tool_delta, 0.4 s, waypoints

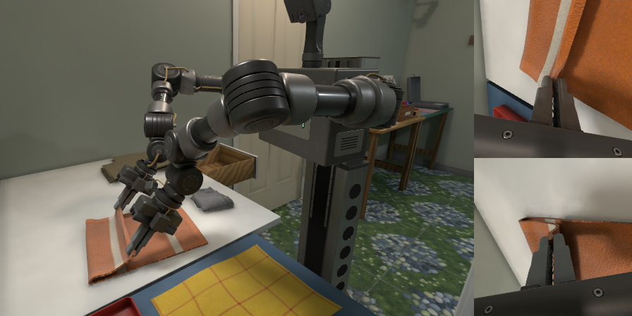R -362 410 729, -56 76 -33, 66 65 38, 4. L -245 410 525, -57 76 -31, 66 65 38, 4. Base. Camera 1235, 0 33 95, 100 0 0

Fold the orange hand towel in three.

R504526501500501500520 L499525501499499500520 B500500500
